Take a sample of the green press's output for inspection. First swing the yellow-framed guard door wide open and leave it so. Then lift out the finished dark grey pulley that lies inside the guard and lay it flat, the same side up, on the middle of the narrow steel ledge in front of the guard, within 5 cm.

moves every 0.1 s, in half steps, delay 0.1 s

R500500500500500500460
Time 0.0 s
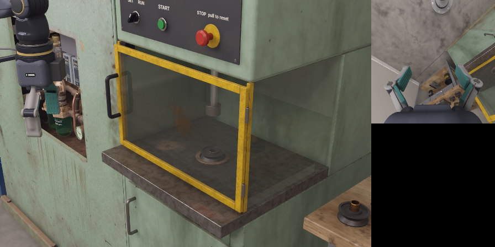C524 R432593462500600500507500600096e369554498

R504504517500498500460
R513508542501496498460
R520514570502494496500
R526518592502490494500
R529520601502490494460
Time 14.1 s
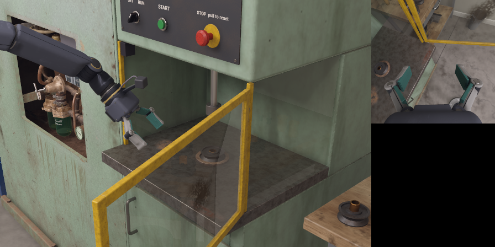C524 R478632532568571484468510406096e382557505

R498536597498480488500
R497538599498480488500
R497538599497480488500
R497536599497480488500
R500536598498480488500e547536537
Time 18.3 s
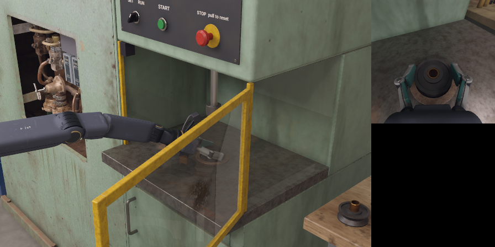C524 R523683611586542530533500405077e420634549

R501500498500500500490
R501494498
R501482498
R500470500
R502464501
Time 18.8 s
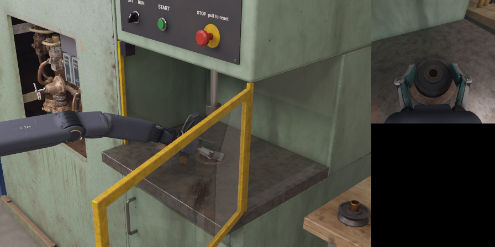C524 R523682611585543530533500405076e420632549

R500472500
hold
hold
hold
R499496502
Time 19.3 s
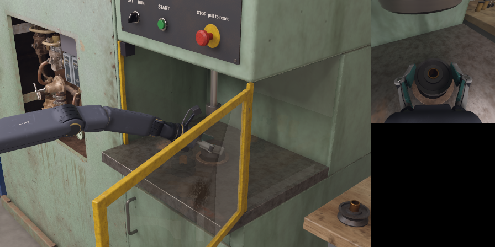C524 R523677611586543530533500405076e421628548

hold
hold
R499496502
hold
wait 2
R480494491500502500500e504462486
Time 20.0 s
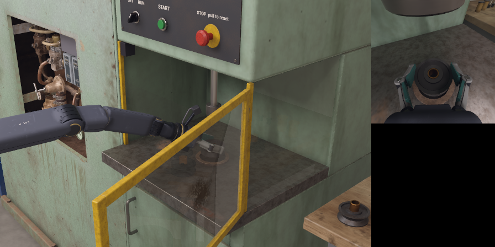C524 R523677611586542530533500405076e421628548

R457492478
R439492459500506500500
R428494444500512500500
R428496435500514500500
R430498429500516500500
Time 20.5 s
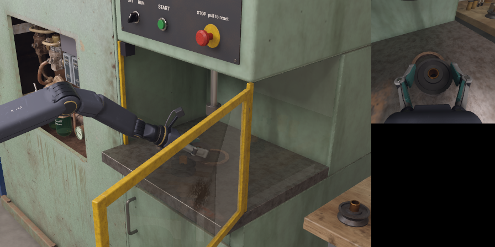C524 R508676602587542525527500404076e421610541

R431498427500516500500
R429498426500518500500
R432502430499518502500e490462476
R439508435499516502500
R455520453500512500500
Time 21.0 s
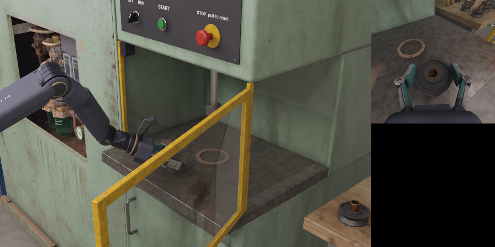C524 R490676582590542511513500401076e418595534

R475530472
R488528488
R495520496500502500500
R498510499
hold
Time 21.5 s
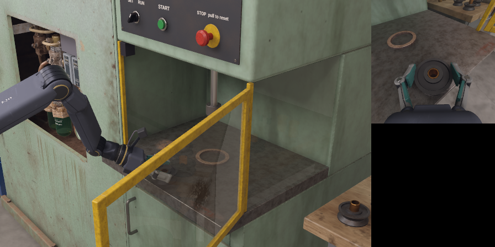C524 R484683577590542508508500400076e419597533

hold
R500500500500500500519
hold
hold
hold
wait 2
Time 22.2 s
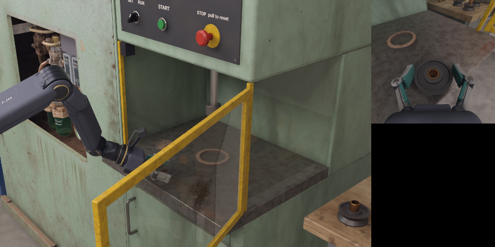C524 R485683577590542507508500400087e419597533

hold
hold
R494490499
R482466497
R469440496
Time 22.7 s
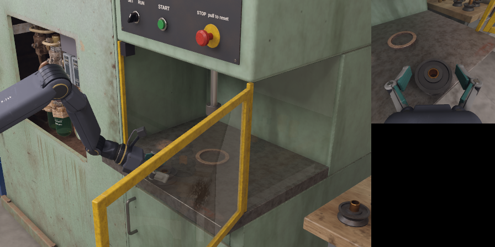C524 R483681577590542508508500400096e419596533

R458422497
R451414497
R450414496e446428479
R453426498e450440479
R464444498
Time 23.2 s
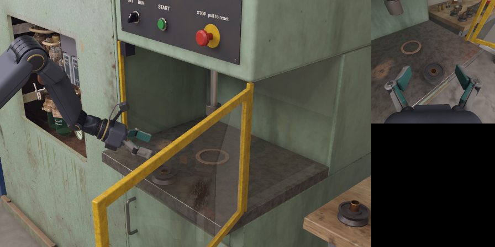C524 R471659576590542508508500400096e407577529

R477464497
hold
hold
R500500500
hold
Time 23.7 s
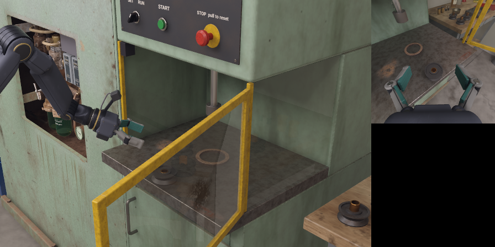C524 R467653575590542508508500400096e400571527

hold
hold
hold
hold
hold
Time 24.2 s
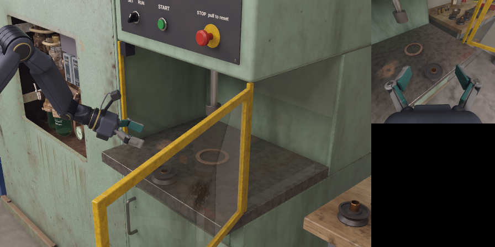C524 R467653575590542507508500400095e400571527

done
